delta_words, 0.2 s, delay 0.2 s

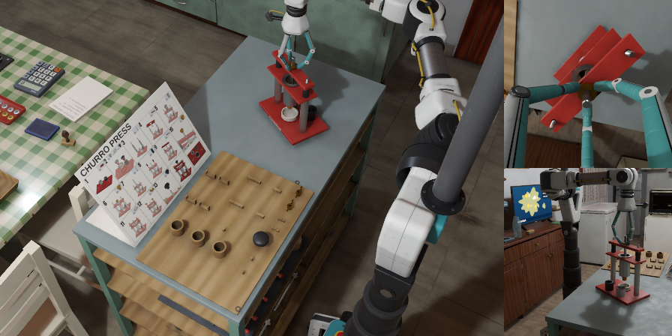R 129 1207 1378, 1 100 0, 71 0 70, 24, tips 0 -20 199, 16 7 199, -16 8 199. Base. Camera 1461, 0 78 62, 100 0 0

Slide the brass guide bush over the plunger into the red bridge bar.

R down 1 tipaway 0 close 15t500503499i497498499m503498499 B500500500
